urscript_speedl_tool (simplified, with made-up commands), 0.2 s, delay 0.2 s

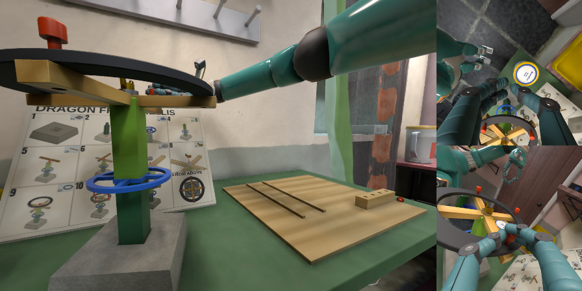R -134 -83 369, -58 16 -80, -75 -50 44, 3, tips 0 -11 146, 12 1 143, -12 17 147. L -297 -143 22, 0 100 0, -83 0 56, 3, tips 0 11 145, 12 -9 146, -12 -9 146. Base. Head -40 6. Camera 229, 0 10 99, 100 0 0

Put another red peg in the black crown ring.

right: speedl(in_tool([0.000, 0.000, 0.000, 0.00, 0.00, 0.00]), a=5)
right: rq_move(208)
right: set_thumb([0.000, -0.032, 0.004])
right: set_index([0.000, 0.056, 0.009])
right: set_middle([0.000, 0.023, 0.002])
left: speedl(in_tool([0.000, 0.000, 0.000, 0.00, 0.00, 0.00]), a=5)
left: rq_move(249)
left: set_thumb([0.000, 0.000, 0.000])
left: set_index([0.000, 0.000, 0.000])
left: set_middle([0.000, 0.000, 0.000])
set_base([0.000, 0.000, 0.00])
set_head([0.00, 0.00])
